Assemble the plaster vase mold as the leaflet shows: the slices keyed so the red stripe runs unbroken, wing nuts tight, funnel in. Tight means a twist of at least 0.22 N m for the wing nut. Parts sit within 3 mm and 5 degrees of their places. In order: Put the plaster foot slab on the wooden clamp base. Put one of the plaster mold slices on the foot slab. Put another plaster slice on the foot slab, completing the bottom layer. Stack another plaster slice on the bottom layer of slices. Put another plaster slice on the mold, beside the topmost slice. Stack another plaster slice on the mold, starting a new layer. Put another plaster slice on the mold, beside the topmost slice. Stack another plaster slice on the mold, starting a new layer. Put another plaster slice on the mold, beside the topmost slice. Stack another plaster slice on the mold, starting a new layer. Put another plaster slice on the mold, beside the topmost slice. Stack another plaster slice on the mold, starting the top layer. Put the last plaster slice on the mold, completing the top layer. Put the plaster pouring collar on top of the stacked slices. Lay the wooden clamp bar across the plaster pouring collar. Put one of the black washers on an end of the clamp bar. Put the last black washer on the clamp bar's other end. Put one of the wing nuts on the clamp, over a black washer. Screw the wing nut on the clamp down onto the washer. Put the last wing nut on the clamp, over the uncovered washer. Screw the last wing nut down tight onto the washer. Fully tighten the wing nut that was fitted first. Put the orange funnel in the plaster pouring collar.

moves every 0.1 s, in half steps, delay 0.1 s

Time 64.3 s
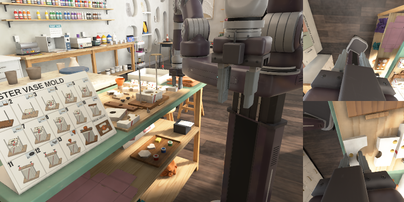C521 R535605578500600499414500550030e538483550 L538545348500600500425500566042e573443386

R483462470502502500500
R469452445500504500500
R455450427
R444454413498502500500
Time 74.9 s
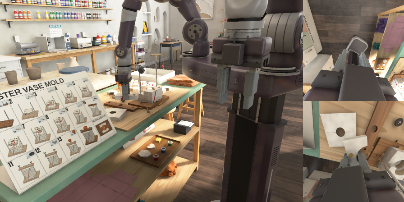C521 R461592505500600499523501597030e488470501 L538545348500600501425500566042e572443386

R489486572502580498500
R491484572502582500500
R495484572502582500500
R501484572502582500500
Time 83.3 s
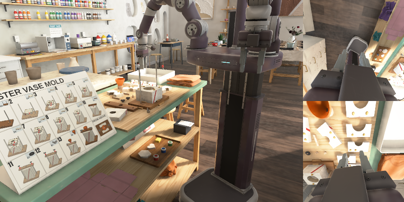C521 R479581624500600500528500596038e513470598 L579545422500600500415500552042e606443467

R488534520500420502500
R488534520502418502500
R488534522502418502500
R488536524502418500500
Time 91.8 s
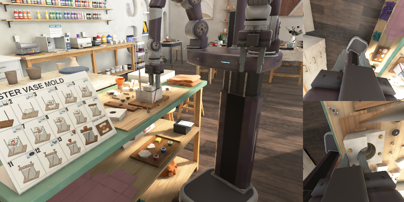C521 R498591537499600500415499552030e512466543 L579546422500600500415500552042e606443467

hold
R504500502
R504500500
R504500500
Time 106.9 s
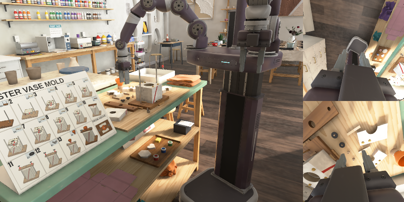C521 R450591569501600500428500569051e493480566 L579545422500600500415500552042e606443467

R474510522500420502500
R472510519500420502500
R474512520500420500500
R474512522500420500500
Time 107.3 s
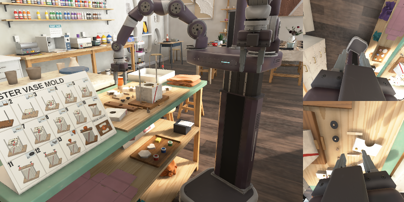C521 R444594573500600500401500517051e490486569 L579545423500600500415500552042e606443467

R474514520500418502500
R472516519500420502500
R474520520500422502500
R478526518500432502500
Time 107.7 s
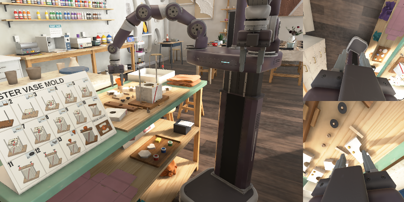C521 R437598578501600500409501458051e486494571 L579545423500600500415500552042e606443467

R486534514500450502500
R492530508500470502500
R498514502500486502500
hold
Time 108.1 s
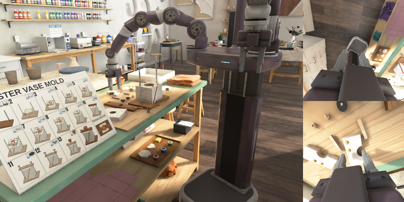C521 R434605580501600500428500431051e485500572 L579545423500600500415500552042e606443467

hold
hold
hold
hold
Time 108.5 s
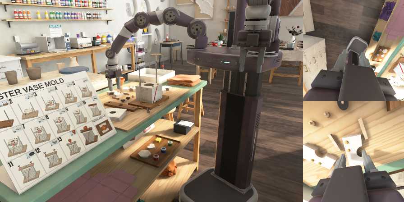C521 R434604580500600500428500431051e485500572 L579545423500600500415500552042e606443467

hold
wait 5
R506516502
R508534504500502500500
R506538504
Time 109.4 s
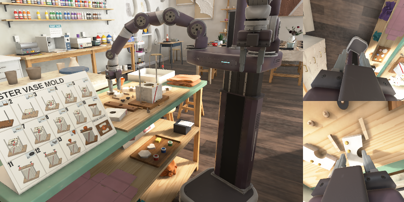C521 R435608580500600500428500431051e484503572 L579545423500600500415500552042e606443467

R502528502
R504514500
hold
hold
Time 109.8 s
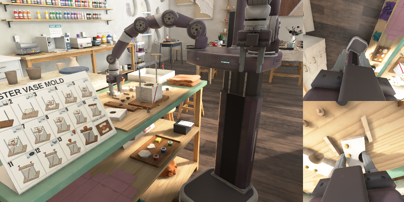C521 R435613581500600500427500431051e484506573 L579545423500600500415500552042e606443467

hold
R502498500500500500482
hold
hold
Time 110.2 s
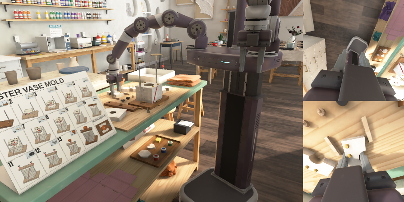C521 R435612581500600500427500431040e484506573 L579545423500600500415500552042e606443467

hold
R502496498500500500492
R502490498
R502480500
R502462500
R502452500
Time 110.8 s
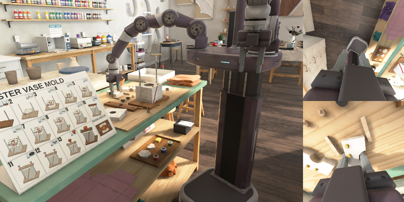C521 R435610581500600500427500431040e484503573 L579545423500600500415500552042e606443467

R504464500
R504484500
hold
hold
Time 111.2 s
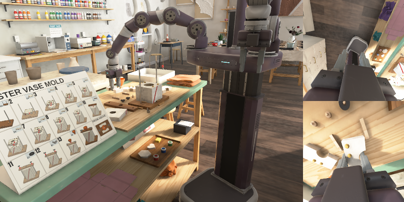C521 R435604581500600500427500431040e485500572 L579545423500600500415500552042e606443467

R512478492500506502500
R526456484500514502500
R549442469500528500500
R569438457500540498500
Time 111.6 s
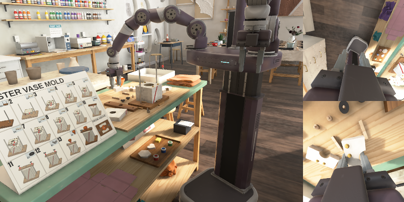C521 R438599579499600500422500437040e488490570 L579545423500600500415500552042e606443467

R583436447500548498500
R589440444498552498500
R593446442498554498500
R593450442498554498500
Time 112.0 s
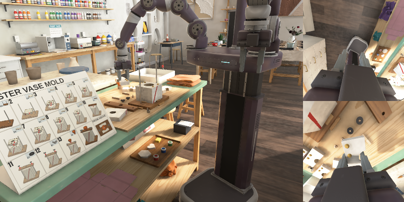C521 R455587568499600500405499468040e499471564 L579546422500600500415500552042e606443467

R595456440498556498500
R597462436498556496500
R599472434498556496500
R599482434498556498500
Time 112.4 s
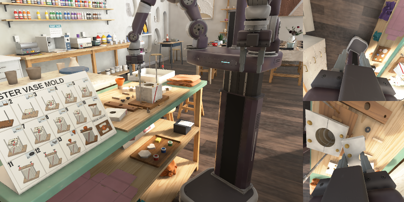C521 R475578555499600500400499509040e512460556 L579545422500600500415500552042e606443466

R595490436498556498500
R589500440498552498500
R569514453498538498500
R547522471498526498500
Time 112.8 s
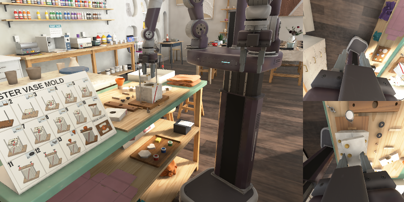C521 R494578541499600500411499546040e520456548 L579546422500600500415500552042e606443467

R524516486
hold
hold
hold
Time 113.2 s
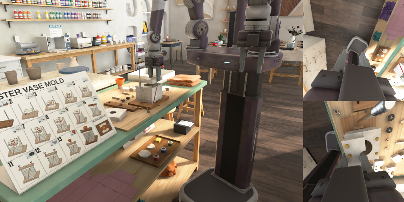C521 R498580539500600499415500553040e520457547 L579546422500600500415500552042e606443467

hold
hold
R502500500
hold
hold
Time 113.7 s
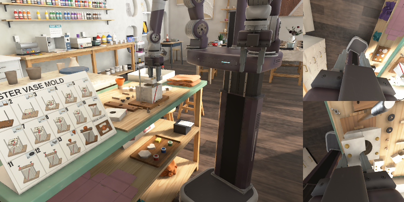C521 R498581539500600499415500553040e520457547 L579546422500600500415500552042e606443467

hold
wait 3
R498508498500502500500
R494516496
R494518496500502502500
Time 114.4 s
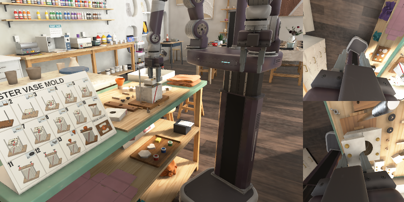C521 R497583538500600499415500553040e518459546 L579545422500600500415500552042e606443467

R498516498
R500512498
R502510500
R502506502
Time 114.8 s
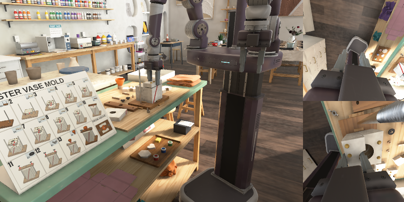C521 R497586537499600499416500554040e516462545 L579546422500600500415500552042e606443467

hold
hold
R502502502500500500514
R502502502500500500509
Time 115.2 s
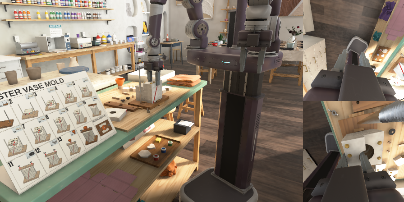C521 R497586537499600499416500554054e515462545 L579546422500600500415500552042e606443466

R500496502
R502476500
R502454502
R498444510
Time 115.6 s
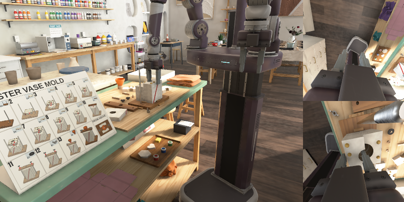C521 R497582538499600499416500554049e519458546 L579546422500600500415500552042e606443466

R490448526
R471460553
R459472581500500500505
R456484603502498500500
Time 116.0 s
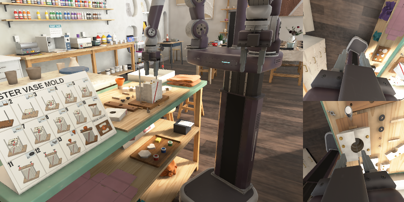C521 R491573548499600498416500554053e522453554 L579546422500600501415500552042e606443466

R462492615502496500497
R482498620
R500500622502496500500
R514502622504496500500
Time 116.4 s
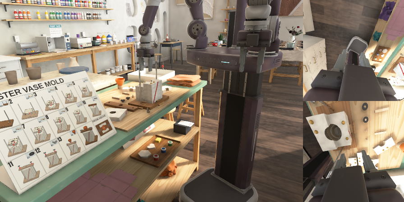C521 R486572573499600498414500551050e520454568 L579545422500600501415500552042e606443466

R524502622504496500500
R528502621504494500500
R528502621504494500500
R530502617502494500500
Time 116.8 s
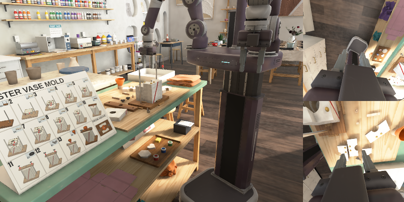C521 R491573598499600499412500548050e522455582 L579545423500600501415500552042e606443466

R530502611
R524502590504496498500
R517500566
R511500534
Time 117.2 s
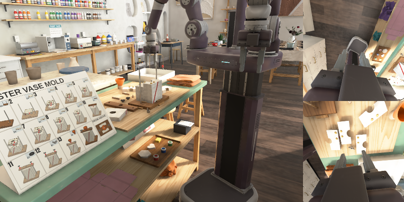C521 R495573618500600499411500545050e524458592 L579545423500600500415500552042e606443466

R506500512502500500500
hold
hold
hold
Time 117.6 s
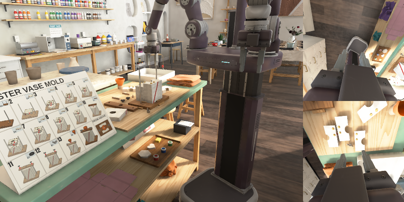C521 R496573619500600499411500545050e524458593 L579545423500600500415500552042e606443466

B505503498
B515509494
B526515490
R496496488 B536520486
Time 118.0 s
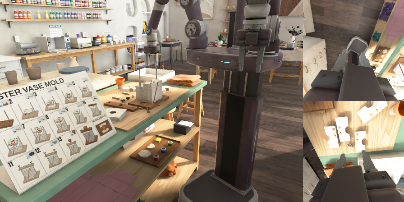C521 R495574616499600499412500547050e523458588 L575545418500600500415500553042e602443460

B544525482
B550529480
B554531478
B557532478
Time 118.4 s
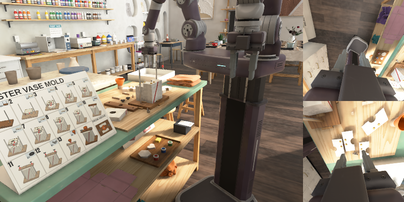C521 R490573599500600500415500552050e517458571 L559545396500600500419500558042e589443438

B556532478
B553530479
B548527480
B542524483
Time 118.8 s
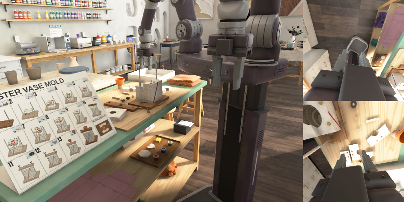C521 R484573581500600500418500557050e509458552 L540546375500600501423500563042e573443415

B533519487
B523513491
B512507495
hold
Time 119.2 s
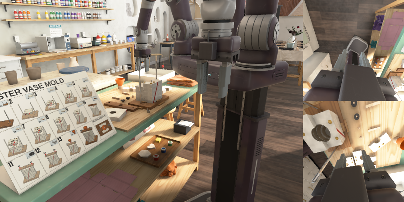C521 R481573573500600500420500560050e506458543 L530546365500600501424500565042e565443405

hold
hold
hold
hold
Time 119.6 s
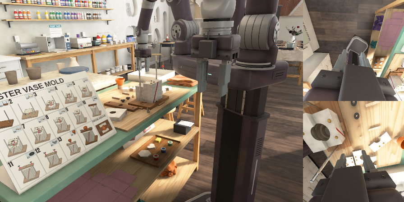C521 R482574574500600500420500560050e505458543 L531545366500600500424500565042e565443405

hold
hold
hold
R502500504
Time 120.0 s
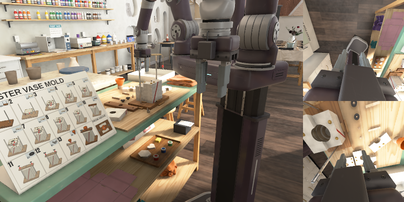C521 R481573574500600500420500560050e505458543 L531545366500600500424500565042e565443405

R506508520
R509518540500498500500
R511532566
R514542584502498500500
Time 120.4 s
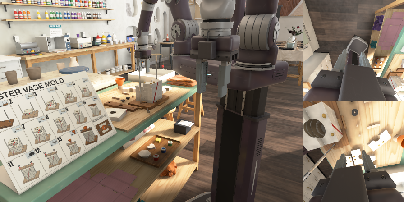C521 R483578582500600499419500559050e505463550 L531545366500600501424500565042e565443405

R518546596502496500500
R518548602
R518550602502498500500
R518552598502496500500
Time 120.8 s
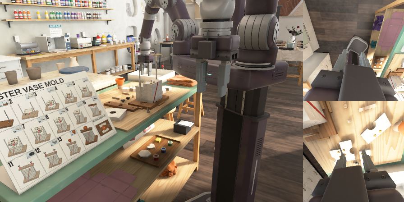C521 R486588604500600499418501557050e506478564 L531545366500600500424500565042e565443405

R516554594
R516556586504498500500
R513552562504498500500
R507544538
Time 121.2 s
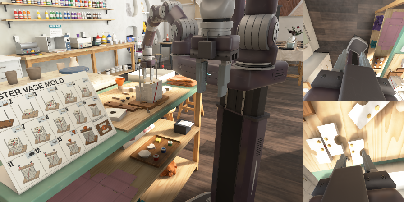C521 R489600621500600499417501555050e507496574 L531545366500600500424500565042e565443405

R504524518
hold
hold
hold
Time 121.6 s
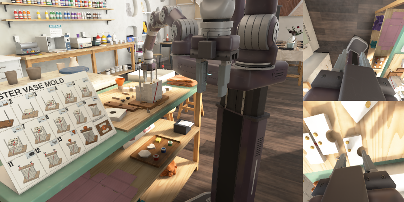C521 R489604624500600500417500555050e508500576 L531545366500600500424500565042e565443404

hold
hold
R500498498
R498498496
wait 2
